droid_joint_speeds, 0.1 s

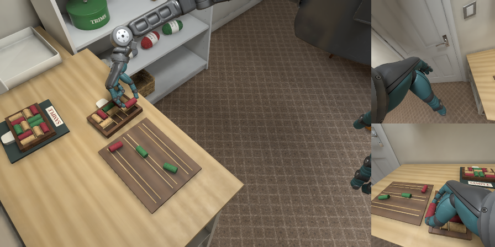R joints -35 53 35 87 101 -54 -7, 390 -578 90, 11 60 -80, 95 -30 -8, 28, tips 15 16 125, 15 73 125, 6 45 63, -10 43 56. L joints 99 33 -71 114 67 -103 88, 493 54 454, 5 -11 -99, -98 -19 -3, 96, tips 15 12 123, 21 -106 124, 4 -106 125, -13 -107 122. Torso joints 506. Base. Camera 808 -76 817, -49 -30 -82, -52 85 -1

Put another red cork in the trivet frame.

[0.47, -0.07, -0.34, -0.64, 0.38, -0.30, -0.82, 0.87, 0.000, 0.000, 0.000, 0.000, 0.000, 0.000, 0.000, 0.000, 0.000, 0.000, 0.000, 0.000, 0.00, 0.00, 0.00, 0.00, 0.00, 0.00, 0.00, 0.00, 0.000, 0.000, 0.000, 0.000, 0.000, 0.000, 0.000, 0.000, 0.000, 0.000, 0.000, 0.000, 0.002, 0.000, 0.000, 0.00]
